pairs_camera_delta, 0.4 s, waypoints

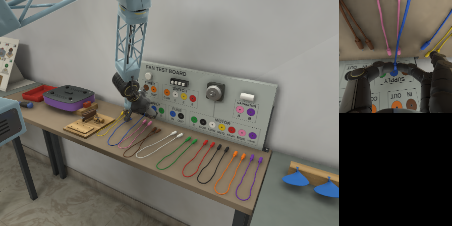R -118 6 1173, 18 43 88, -88 -34 34, 5, tips 0 -15 158, 30 97 176, 0 13 161, -30 109 170. Camera 601, 2 -89 -45

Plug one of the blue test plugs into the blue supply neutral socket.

position x=+12 y=-9 z=+18 rotation rx=-0.1 ry=+0.2 rz=-0.1 grip=-5 thumb thumb_x=+0 thumb_y=+10 thumb_z=-6 index index_x=+0 index_y=-2 index_z=+0 middle middle_x=+0 middle_y=-17 middle_z=-10 ring ring_x=+0 ring_y=-5 ring_z=+2
